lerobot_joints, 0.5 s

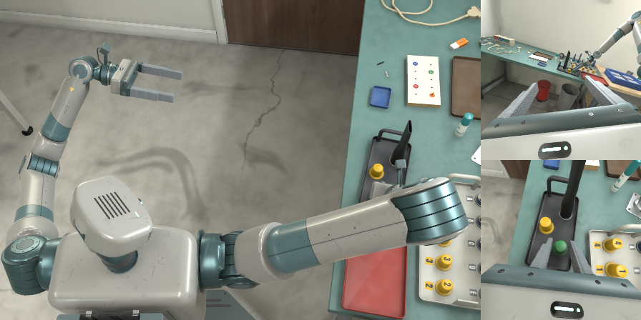R joints 5 132 -64 128 148 12 152, 358 -655 926, 55 -15 -82, -26 -96 0, 43. L joints 58 22 -34 95 -69 71 -18, 609 -41 1122, -13 -97 -21, -92 4 39, 121. Torso joints 659. Camera -264 -326 2213, 49 7 -87, 0 -100 -8
{"right_j1.pos": 5.1, "right_j2.pos": 132.1, "right_j3.pos": -64.2, "right_j4.pos": 128.0, "right_j5.pos": 147.9, "right_j6.pos": 11.7, "right_j7.pos": 152.5, "right_grip.pos": 34, "left_j1.pos": 57.9, "left_j2.pos": 22.3, "left_j3.pos": -34.3, "left_j4.pos": 94.8, "left_j5.pos": -68.9, "left_j6.pos": 70.6, "left_j7.pos": -17.7, "left_grip.pos": 95, "t1.pos": 658.6}

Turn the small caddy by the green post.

{"right_j1.pos": 5.0, "right_j2.pos": 131.9, "right_j3.pos": -63.8, "right_j4.pos": 127.7, "right_j5.pos": 148.0, "right_j6.pos": 11.3, "right_j7.pos": 152.1, "right_grip.pos": 16, "left_j1.pos": 53.3, "left_j2.pos": 17.2, "left_j3.pos": -40.9, "left_j4.pos": 98.1, "left_j5.pos": -74.9, "left_j6.pos": 60.7, "left_j7.pos": -2.1, "left_grip.pos": 92, "t1.pos": 658.6}
